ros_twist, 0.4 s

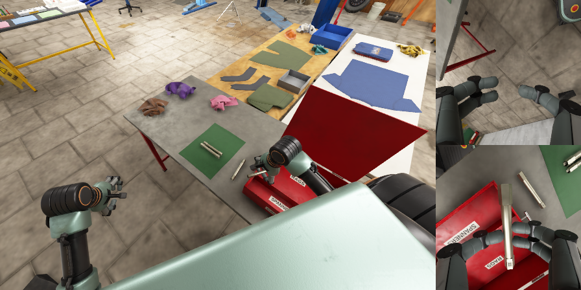R 346 -309 1012, 18 0 -98, 98 -4 18, 11, tips 0 -15 129, 12 12 131, -12 12 131. L 442 267 1042, 37 0 -93, -87 34 -35, 27, tips 0 23 130, 12 -22 131, -12 -22 131. Base. Head -20 54. Camera 123 -24 1648, 54 -20 -81, -34 -94 0

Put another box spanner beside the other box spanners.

right_twist: {linear: {x: -0.001, y: 0.001, z: 0.000}, angular: {x: 0.00, y: 0.00, z: 0.00}}
right_gripper: {position: 0.000}
right_thumb: {thumb_x: 0.000, thumb_y: 0.000, thumb_z: 0.000}
right_index: {index_x: 0.000, index_y: 0.000, index_z: 0.000}
right_middle: {middle_x: 0.000, middle_y: 0.000, middle_z: 0.000}
left_twist: {linear: {x: -0.001, y: 0.000, z: 0.000}, angular: {x: 0.00, y: 0.00, z: 0.00}}
left_gripper: {position: 0.028}
left_thumb: {thumb_x: 0.000, thumb_y: 0.000, thumb_z: 0.000}
left_index: {index_x: 0.000, index_y: 0.000, index_z: 0.000}
left_middle: {middle_x: 0.000, middle_y: 0.000, middle_z: 0.000}
cmd_vel: {linear: {x: 0.229, y: 0.080}, angular: {z: -0.059}}
head: {pan: 0.00, tilt: 0.00}
